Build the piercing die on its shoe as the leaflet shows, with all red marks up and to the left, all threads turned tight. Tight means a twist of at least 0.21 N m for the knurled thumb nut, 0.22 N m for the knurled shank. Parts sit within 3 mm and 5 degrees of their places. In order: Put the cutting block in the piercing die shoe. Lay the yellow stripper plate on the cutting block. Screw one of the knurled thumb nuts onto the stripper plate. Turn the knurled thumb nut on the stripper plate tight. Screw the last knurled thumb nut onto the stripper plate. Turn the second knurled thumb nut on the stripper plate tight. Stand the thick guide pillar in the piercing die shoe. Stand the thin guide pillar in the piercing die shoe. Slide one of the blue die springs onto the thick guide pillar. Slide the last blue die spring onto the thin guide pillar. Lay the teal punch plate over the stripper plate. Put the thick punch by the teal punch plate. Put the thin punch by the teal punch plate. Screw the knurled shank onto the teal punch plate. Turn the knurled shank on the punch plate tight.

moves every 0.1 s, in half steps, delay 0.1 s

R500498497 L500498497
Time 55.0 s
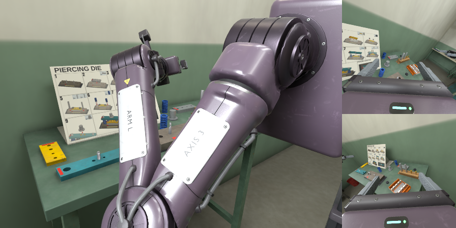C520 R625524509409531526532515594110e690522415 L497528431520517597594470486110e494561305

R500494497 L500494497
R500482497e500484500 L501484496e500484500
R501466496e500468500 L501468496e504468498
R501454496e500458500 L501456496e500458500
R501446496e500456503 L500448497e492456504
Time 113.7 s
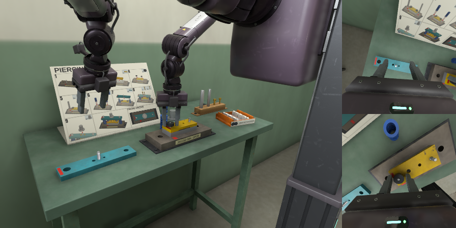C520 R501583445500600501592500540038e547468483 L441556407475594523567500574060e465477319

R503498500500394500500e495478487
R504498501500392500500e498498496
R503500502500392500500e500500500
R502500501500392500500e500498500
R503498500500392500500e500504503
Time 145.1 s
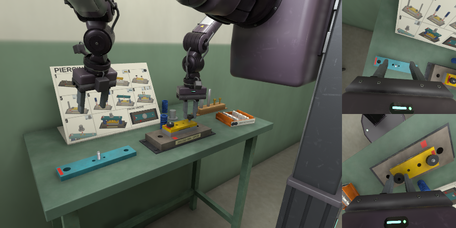C520 R521580460501600500403501476028e563461497 L441556407475594523567499574060e465477319

R504504501
R504508501
R503510500
R503508500
R503504500
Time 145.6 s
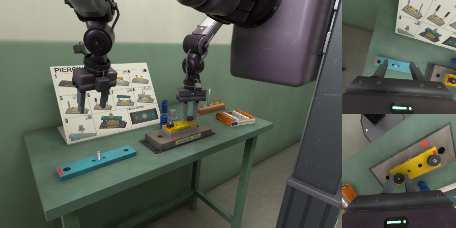C520 R521582460500600500403500476028e562462497 L441556407475594523567499574060e465477319

hold
hold
R503502500500544500500
R503502500500590500500
R503502500499606502500
R503502500499606502500e511530513
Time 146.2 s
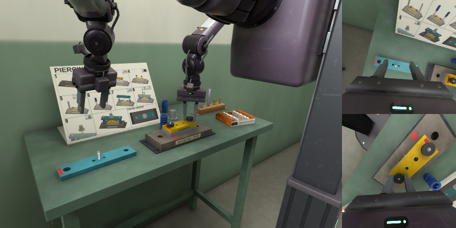C520 R521582460500600500402500519028e564465499 L441556407475594523567499574060e465477319

R503502500500606500500
R503502500500608500500
R503502500502608501500
R503502500502606501500
R503502500500608500500
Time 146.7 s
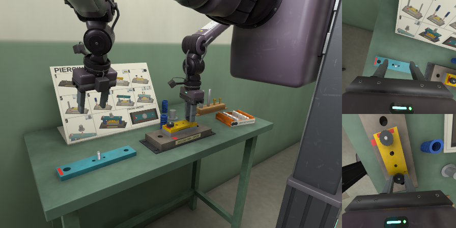C520 R521582460500600500464500593028e567474503 L441556407475594523567499574060e465477319

R503502500500608500500
R503502500500606500500e507526505
R503502500500608500500
R503502500500608500500
R503502500500606500500
